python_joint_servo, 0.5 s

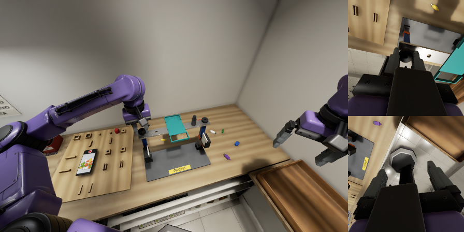R joints 157 63 47 115 80 120 -158, 405 -289 357, 1 0 -100, -34 -94 0, 94. L joints 91 62 105 117 -35 -131 136, 437 236 268, 1 0 -100, 53 -85 0, 31. Torso joints 824. Base. Camera 129 18 685, 71 17 -69, 23 -97 0
right.servo_j([2.739, 1.103, 0.819, 2.011, 1.403, 2.089, -2.753])
right.gripper.move(0.094)
left.servo_j([1.590, 1.076, 1.837, 2.036, -0.604, -2.290, 2.372])
left.gripper.move(0.031)
torso.move(0.824)
base.move(0.000, 0.000, 0.000)

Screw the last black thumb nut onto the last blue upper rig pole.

right.servo_j([2.743, 1.105, 0.819, 2.015, 1.403, 2.093, -2.752])
left.servo_j([1.604, 1.082, 1.829, 2.043, -0.590, -2.294, 2.379])
left.gripper.move(0.000)
